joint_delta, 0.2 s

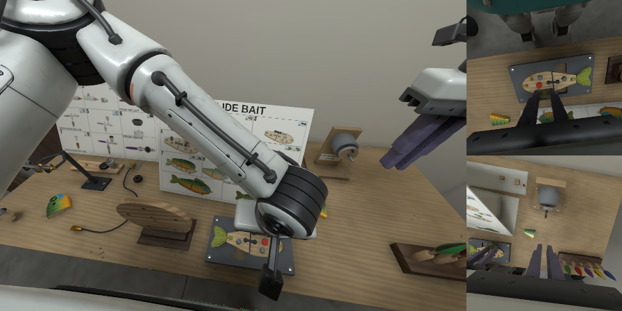R joints 126 60 -104 108 -67 102 -131, 399 -292 222, 0 0 -100, -1 -100 0, 13. L joints 114 -3 -109 119 92 -67 -62, 294 -46 44, 20 0 -98, 1 100 0, 27. Torso joints 388. Base. Head 7 46. Camera 150 10 458, 69 8 -72, 12 -99 0

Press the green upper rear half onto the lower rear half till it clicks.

R466495491537477454556540 L508506512501513492493500 B500500500 E499500
